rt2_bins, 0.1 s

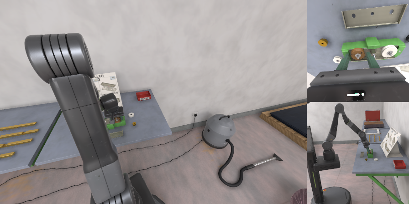R 519 -140 924, 33 -10 -94, 30 95 0, 53. Base. Camera -95 -47 1503, 67 -43 -60, -54 -84 0

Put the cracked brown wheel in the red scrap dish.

0 128 128 128 128 128 128 225 128 128 128
